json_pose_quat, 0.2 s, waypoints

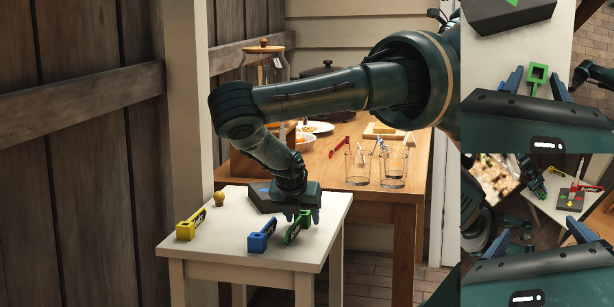R 341 -191 342, -1 79 -61, 100 2 0, 110. L 372 190 25, 33 -50 -80, -83 -56 1, 55. Base. Camera -693 1108 529, 81 -54 -24, -56 -82 -3
{"right": {"position": [0.341, -0.191, 0.342], "rotation": [0.313, -0.630, -0.641, -0.309], "gripper": 0.110}, "left": {"position": [0.372, 0.190, 0.025], "rotation": [0.154, 0.839, -0.443, 0.276], "gripper": 0.055}, "base": [0.000, 0.000, 0.000]}

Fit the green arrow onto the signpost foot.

{"left": {"position": [0.373, 0.191, 0.025], "rotation": [0.154, 0.840, -0.441, 0.276], "gripper": 0.015}}
